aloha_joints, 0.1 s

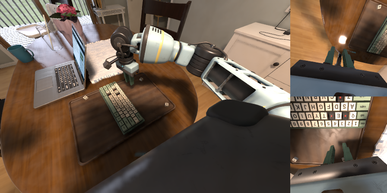R joints 114 27 -75 84 -100 100 125, 587 -148 66, 0 0 -100, 94 33 0, 25. L joints 153 57 -88 118 -62 106 -109, 406 263 259, -1 0 -100, 11 -99 0, 25. Torso joints 300. Base. Camera 212 -36 428, 53 -29 -79, -48 -88 0
[2.676, 1.001, -1.534, 2.058, -1.080, 1.847, -1.894, 0.23, 1.996, 0.474, -1.302, 1.461, -1.738, 1.745, 2.187, 0.23, 0.300, 0.000, 0.000, 0.000]

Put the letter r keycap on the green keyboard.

[2.675, 1.001, -1.534, 2.057, -1.080, 1.847, -1.894, 0.23, 1.996, 0.552, -1.301, 1.377, -1.743, 1.723, 1.923, 0.23, 0.300, 0.000, 0.000, 0.000]
